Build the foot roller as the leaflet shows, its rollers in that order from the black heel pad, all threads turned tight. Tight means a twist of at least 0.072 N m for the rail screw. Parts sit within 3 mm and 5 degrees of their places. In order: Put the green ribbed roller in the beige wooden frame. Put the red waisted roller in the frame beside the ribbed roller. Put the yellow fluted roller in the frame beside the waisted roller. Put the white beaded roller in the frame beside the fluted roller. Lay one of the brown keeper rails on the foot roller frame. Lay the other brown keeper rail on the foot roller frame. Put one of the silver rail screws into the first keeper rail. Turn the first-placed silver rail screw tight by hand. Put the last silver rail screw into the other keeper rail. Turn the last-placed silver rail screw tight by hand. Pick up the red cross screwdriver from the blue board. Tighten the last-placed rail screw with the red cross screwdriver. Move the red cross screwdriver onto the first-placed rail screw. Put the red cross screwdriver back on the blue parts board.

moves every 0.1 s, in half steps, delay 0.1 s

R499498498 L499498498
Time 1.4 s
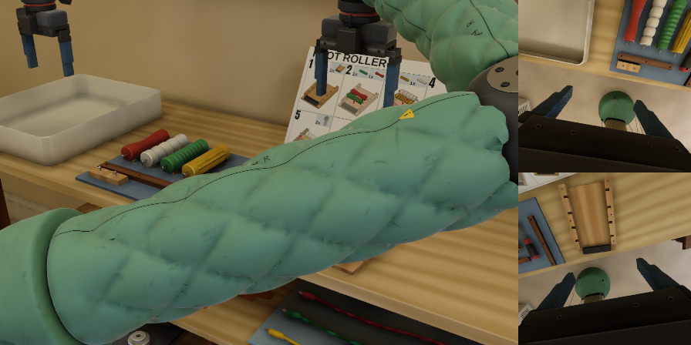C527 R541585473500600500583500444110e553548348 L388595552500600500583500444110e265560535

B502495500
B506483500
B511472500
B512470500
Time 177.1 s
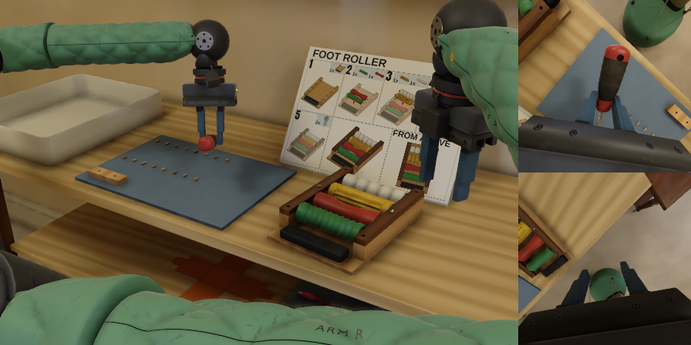C527 R566601424499600500545500411055e564573302 L476630533501597477400502507027e348584551

R433484579497518515500e512444586 L495480487483466498500
R431484582495520516500e511444592 L497480486485464497500
R428482582497518515500e507450594 L497480486484464495500
R431486578497518515500e504460593 L497482486484468495500
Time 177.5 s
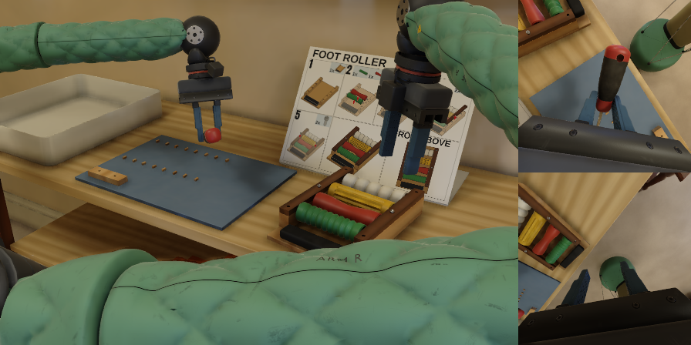C527 R551598442487599496532501405055e567561319 L476626530511593465403502476027e343584551

R432486580497518515500e503464594 L499480485486468494500
R431484582498518517500e499466596 L501478488486466491500
R429484583498518517500e496468595 L498480488485464490500
R427484584498518517500e495474596 L496480488485464490500
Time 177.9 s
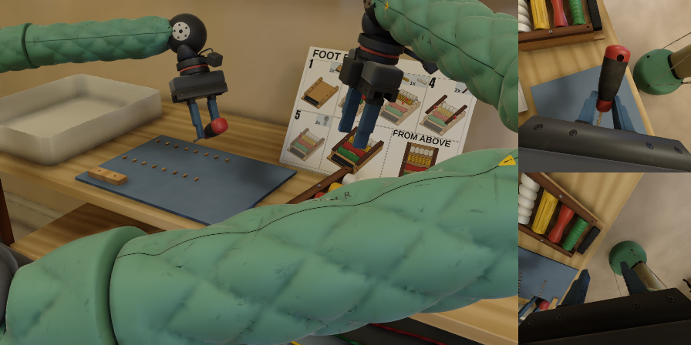C527 R537596460475597496519501402055e567552337 L476623527524588460412503453027e336585551

R431482582500518516500e495482591 L499478489487466489500
R432482584500518516500e492484591 L502480490489466488500
R432484584502518517500e488484588 L499480489489466488500
R430484585502518517500e487490586 L497478490489466488500
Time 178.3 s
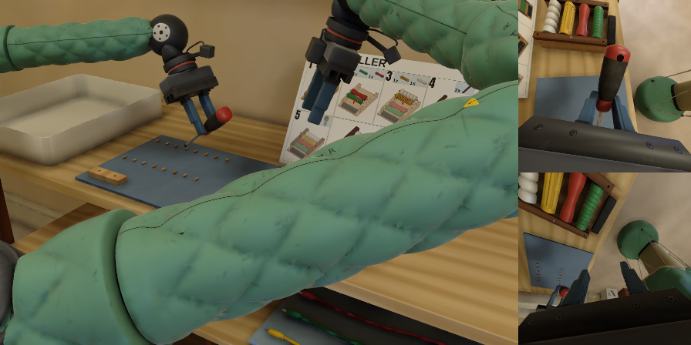C527 R522592479463593498506500400055e565546355 L476619525542582460428503431027e327586551

R431482582502518517500e487496586 L498478492489466488500
R430484585502520517500e485498587 L500478491491464487500
R433484586502520517500e484498584 L500480491490466485500
R433484583504518516500e481502583 L498480492491468487500
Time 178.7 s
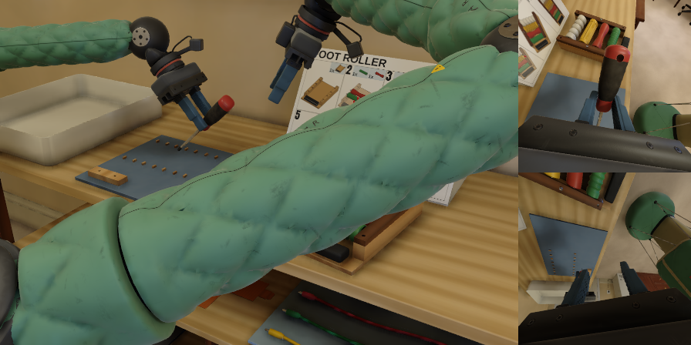C527 R507590498452588505491501400055e562543371 L476615523559574468450503414027e318586550

R436484580504518516500e481504578 L499480494491468487500
R450486563502514512500e483506566 L499482494494474489500
R463488545503510510500e487508552 L499486494495480491500
R480494522 L500492496497488495500
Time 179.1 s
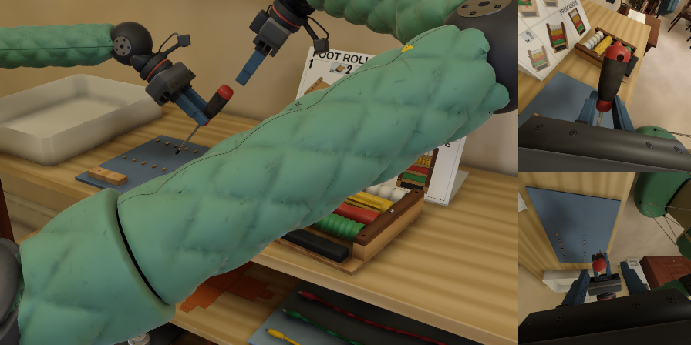C527 R493587515444582512479500402055e558542386 L476612522572566478471501404027e312584548

R494496506501502502500
hold
hold
hold
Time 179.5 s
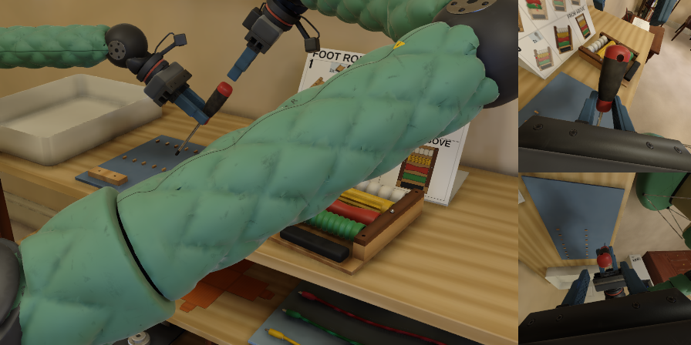C527 R491586519442580514476500403055e557542388 L476611522575564481476500403027e310583548

hold
R502496495 L500496496
R503496494
hold
L501496497
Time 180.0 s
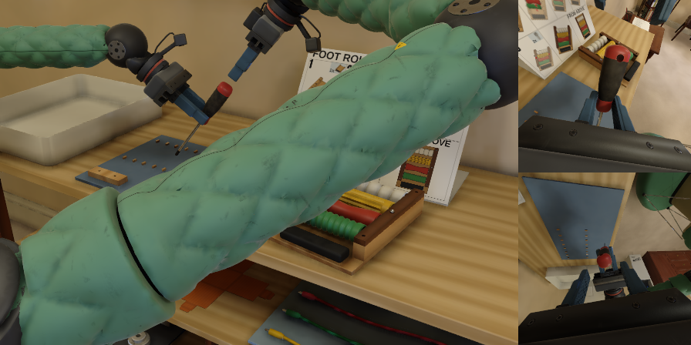C527 R491586518442580514476500403055e557542388 L476611522575564481476500403027e310583548

hold
hold
R480522501
R463548506499500498500
R453562509e492516540
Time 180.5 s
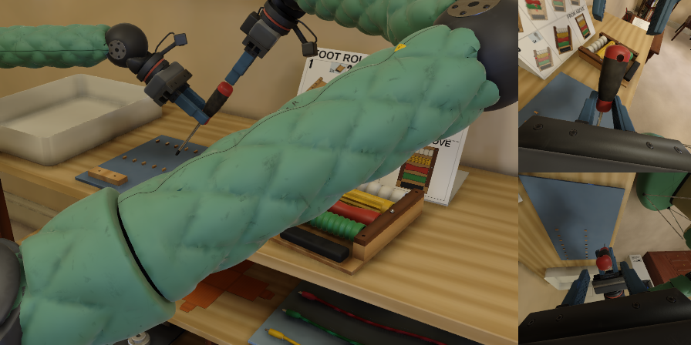C527 R488590519442581514476500403055e557543389 L476611522575564481476500403027e311583548

R453562509
R461552507501500497500
R472534503
R486516499
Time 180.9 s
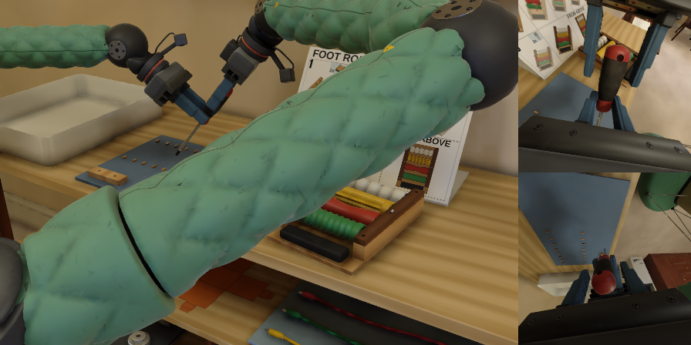C527 R479603521444582514476500403055e556545395 L476611522575564481476500403027e311583548

hold
hold
R501498497500500500460 L501498497
R501498497500500500460
R499496498500500500460
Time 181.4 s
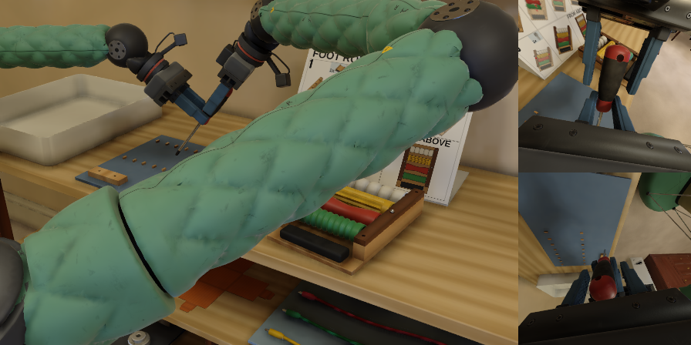C527 R478604521444582514476500403047e555546396 L476611522575564481476500403027e311583548

R499496498500500500467
hold
hold
L501498497500500500519
hold
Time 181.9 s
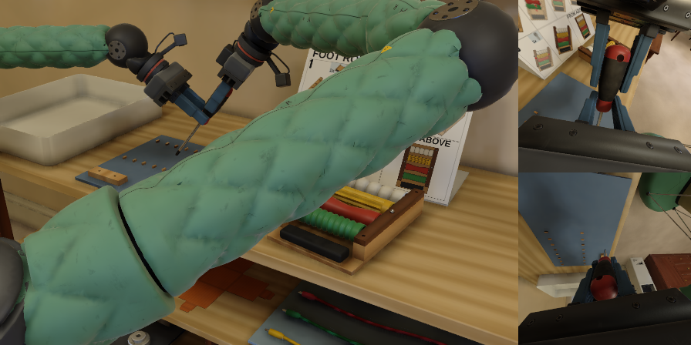C527 R478605521444582514476500403033e555546396 L476611522575564481476500403027e311583548

R500496496
hold
hold
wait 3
L483482502
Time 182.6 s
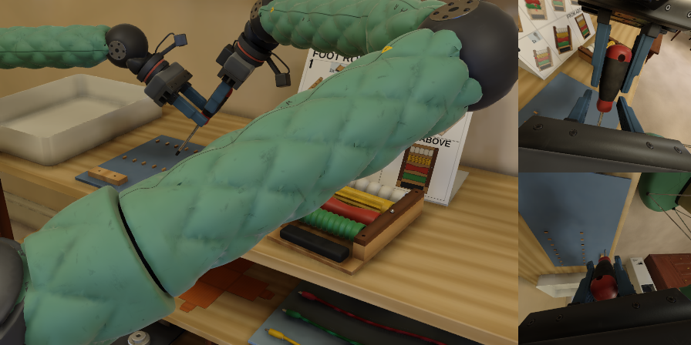C527 R478604521444582514476500403033e555546396 L476611522575564481476500403046e311583548

L467466506
L453456509
R503496496 L452456508
R518498495500492496500 L461462507
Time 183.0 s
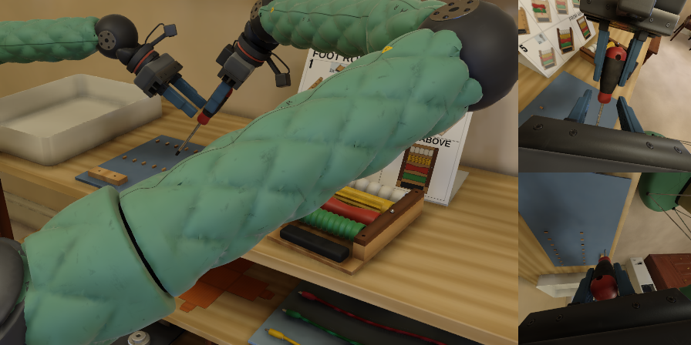C527 R478604521444582514476500403033e555546396 L470606524575564481476500403046e304583547

R536498492501482488500 L471474504e483494493
R551498489500474484500 L487486500e496494497
R557498488501470481500 Le505502502
R561498488500470479500
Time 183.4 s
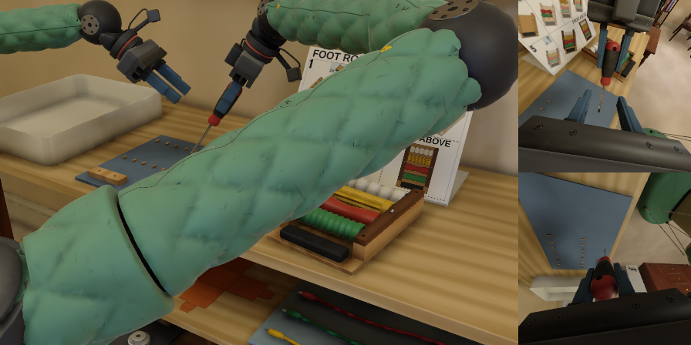C527 R485605520449586507488502401033e555546396 L464600525575564481476500403046e298581545

R560496486502470478500e492496515
R559496487503470480500e493496513
R561496488503468480500e493498513
R564496488505468479500e495500512
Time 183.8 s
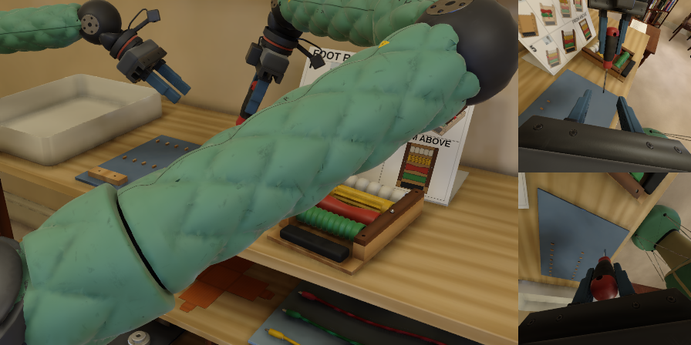C527 R497605518460592499509503400033e555544397 L464600525575564481476500403046e298581544

R562494489505470479500e498500508 L501496497
R561496490505470479500e498502505
R561496490506470481500e500504504
R561496490507470480500e501504502
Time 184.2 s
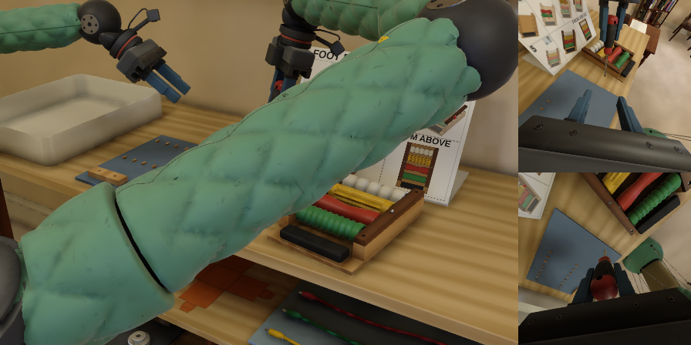C527 R512604516477597494535503406033e554542395 L463600525575564481476500403046e298581544

R561496490508470482500e504506498
R559496491508470482500e504506495
R559494491508470482500e504506495
R546494493506476486500e504506498
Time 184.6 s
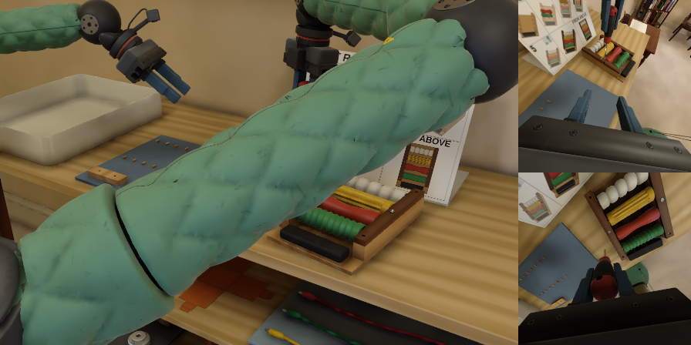C527 R526604515492600497556502417033e556542392 L463600525575564481476500403046e298581544

R534496495506484490500
R519496497503492494500
hold
hold
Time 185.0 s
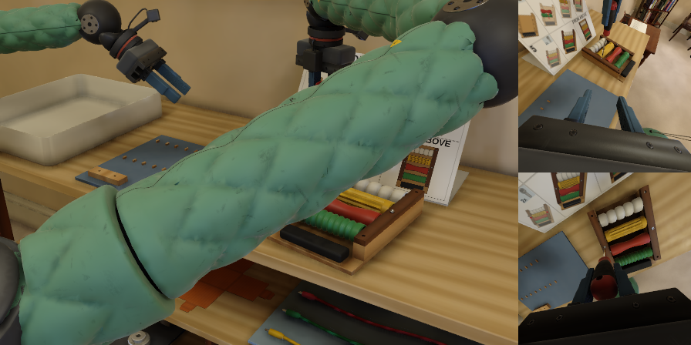C527 R533604514500600500567500426033e557542389 L463600525575564481476500403046e298581544

hold
R498508496
R498520496501500502500
R500520496
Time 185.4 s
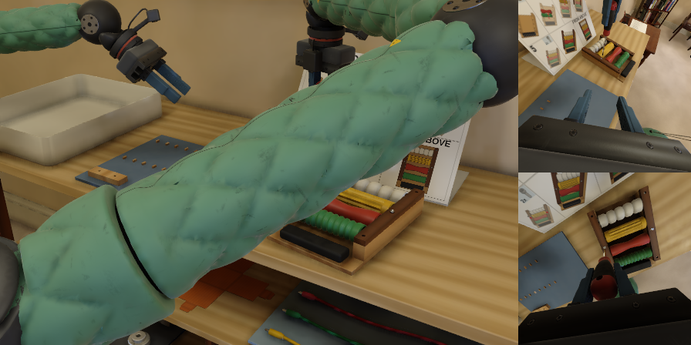C527 R533605514501600500567500426033e557542389 L463600525575564481476500403046e298581544

R501514497
R499510498
R499508498500502500500
R501502497500516500500
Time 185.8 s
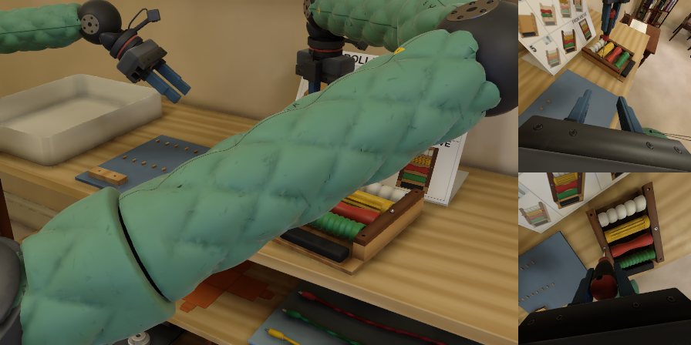C527 R533609514500600500567500426033e558544389 L464600525575564481476500403046e298581544

R501502497500530500500e494498514
R501502497500536500500
R499502498500538500500
R499502498500540500500
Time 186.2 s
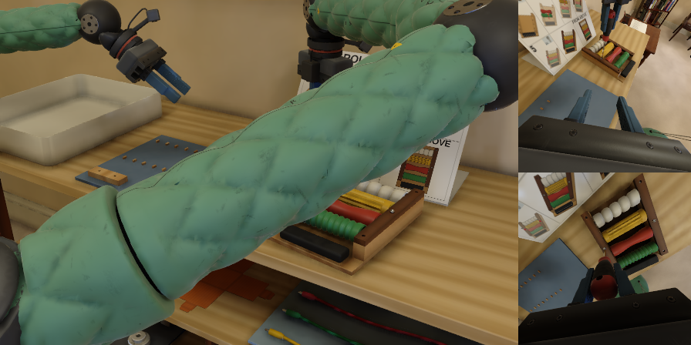C527 R533609514500600500552500415033e557543389 L463600525575564481476500403046e298581545

R501502497500538500500
R501502497500538500500e493496513
R501502497500538500500
R500502496500538500500
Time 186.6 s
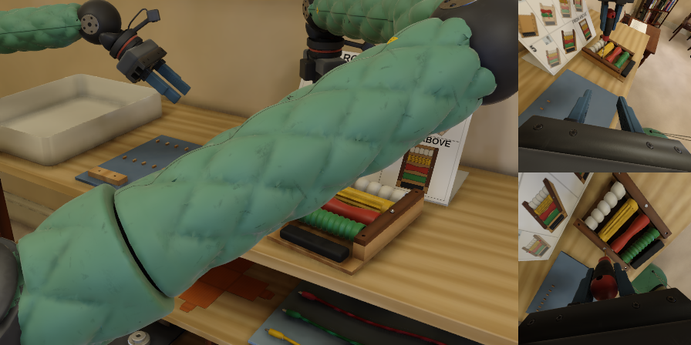C527 R533609514500600500526500403033e556541389 L463600525575564481476500403046e298581545

R500502496501540502500
R501502497501540502500e491494514
R499502498500538500500
R499502498500538500500
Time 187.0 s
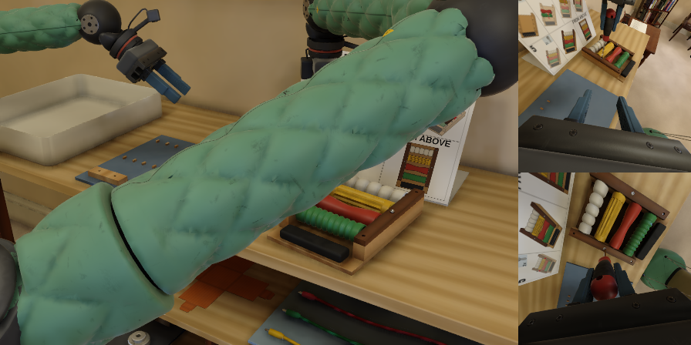C527 R533609514500600500496500400033e555538389 L463600525575564481476500403046e298581545

R499502498500538500500
R501502497500534500500
R501502497502530499500
R501502497502524499500
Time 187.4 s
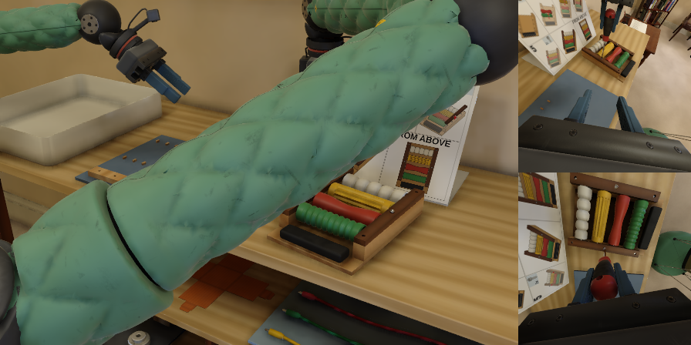C527 R533609514500600500470500405033e553536390 L463600525575564481476500403046e298581545

R501502497500520500500
R501502497501516502500e494500514
R500502496501510502500
R498502496500506500500
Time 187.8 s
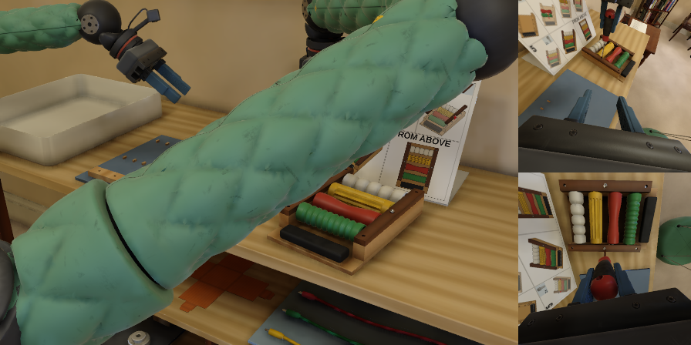C527 R533609514500600500456500410033e553535389 L463600525575564481476500403046e298581545

hold
hold
hold
R501502497501514502500
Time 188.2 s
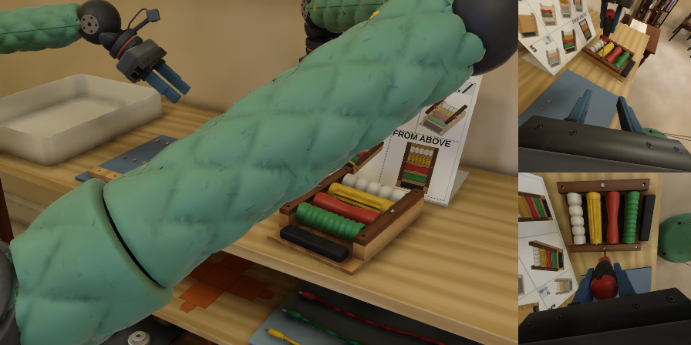C527 R533609514501600500453500412033e552534390 L463600525575564481476500403046e298581544

R501502497501530502500
R501502497500536500500
R499502498500538500500
R499502498500538500500
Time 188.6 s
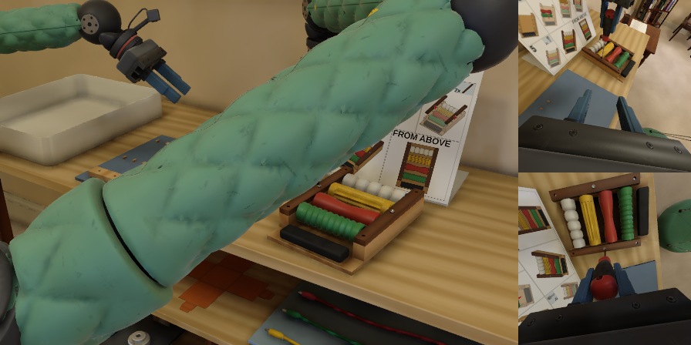C527 R533609514500600500438500421033e552533390 L463600525575564481476500403046e298581544

R499502498503536501500e492496515
R501502497503532501500
R501502497503528501500
R499500498500524500500
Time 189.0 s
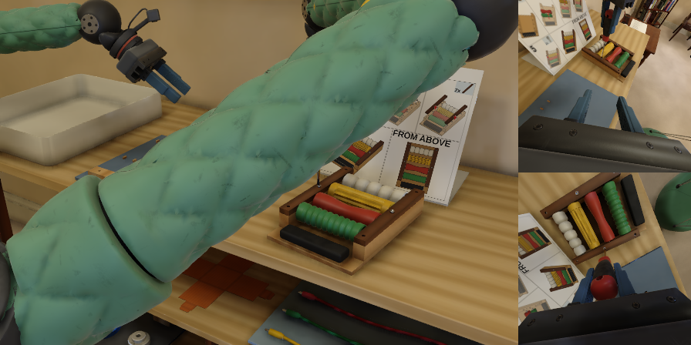C527 R533609514500600500421500439033e550530390 L463600525575564481476500403046e298581545

R496498497501520502500
R498498496501516502500
R500498496501510502500e509522513
hold
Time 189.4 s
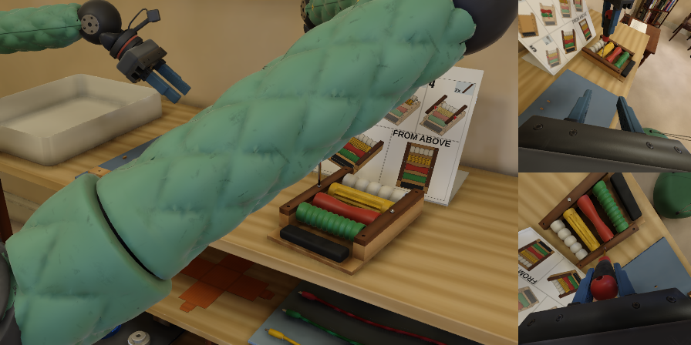C527 R533610514501600500411501454033e549529390 L463600525575564481476500403046e298581544

R501498497501502502500
hold
hold
R499498498501506502500
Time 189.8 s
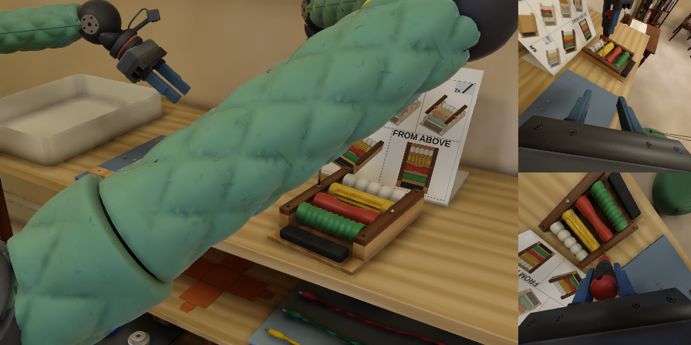C527 R533610514501600500410501456033e550530390 L463600525575564481476500403046e298581544

R499498498501510502500
R499498498501508502500
hold
R498498496501500502500
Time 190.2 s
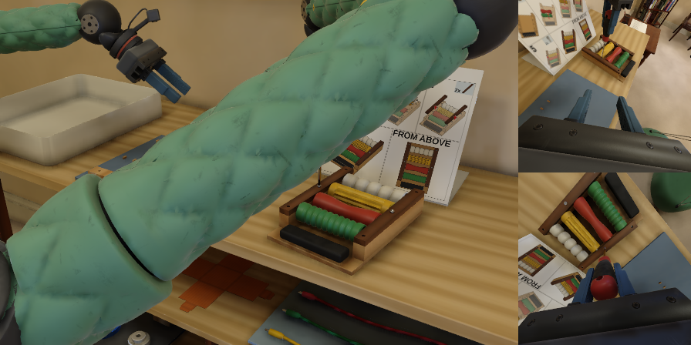C527 R533610514501600500408501460033e550530390 L463600525575564481476500403046e298581544

hold
R499498498501502502500
R499498498501514502500
R499498498501526502500
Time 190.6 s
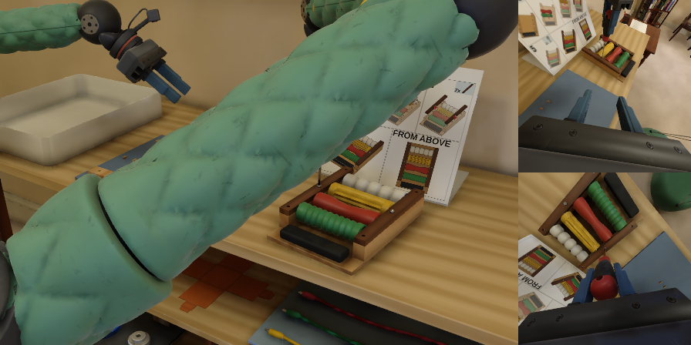C527 R533610514501600500408501461033e550530390 L463600525575564481476500403046e298581544

R499498498501530502500e505518513
R499498498501530502500e512530514
R501498497501532502500
R501498497502532504500
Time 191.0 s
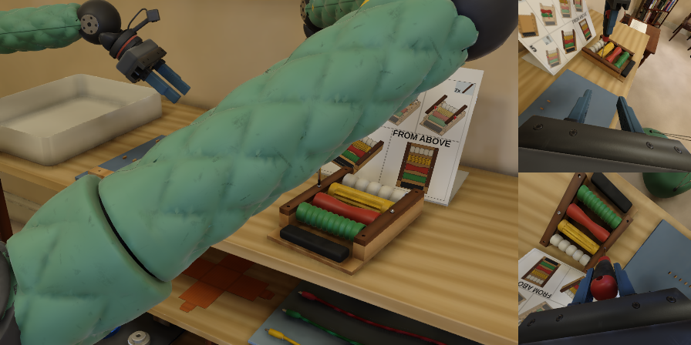C527 R533610514502600499402501482033e550531390 L463600525575564481476500403046e298581544

R499498498501530502500
R497498499501530502500
R497498499501530502500
R499498498501528502500
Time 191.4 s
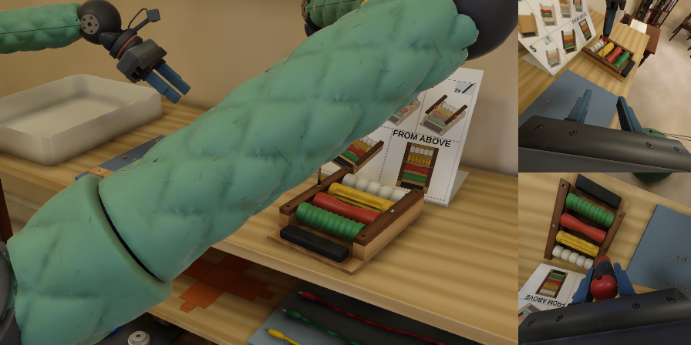C527 R533610514501600499400501506033e550530390 L463600525575564481476500403046e298581545

R499498498501524502500
R499498498503518501500e508522511
R498498496503514501500
R501498497502510504500e513528511
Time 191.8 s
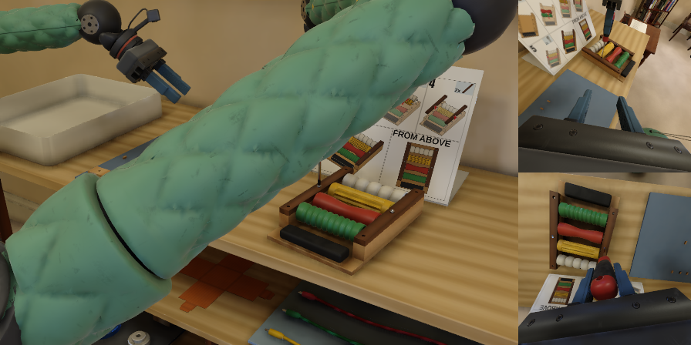C527 R533610514502600499403502524033e549530391 L463600525575564481476500403046e298581544

R501496497501506502500
hold
hold
R499496498501506502500
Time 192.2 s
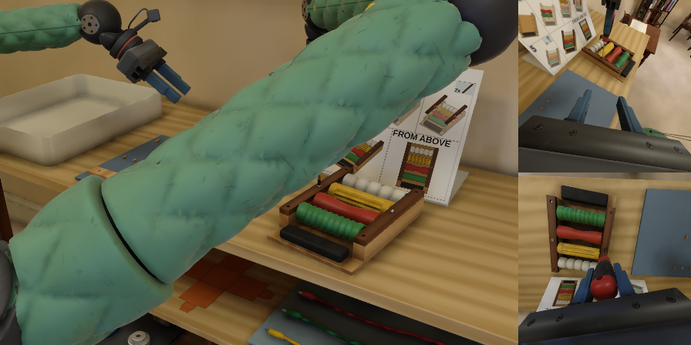C527 R533610514501600499404501529033e551531390 L464600525575564481476500403046e298581544

R499496498501510502500
hold
hold
R499498498501514502500
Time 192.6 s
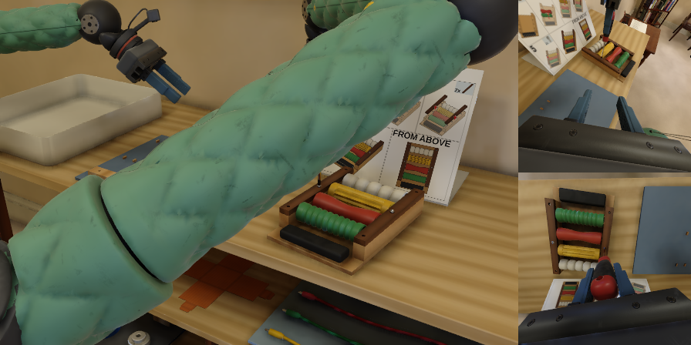C527 R533610514501600499406501533033e551531390 L463600525575564481476500403046e298581544

R499498498501528502500
R499496498501532502500
R499496498503532501500
R499496498503532501500
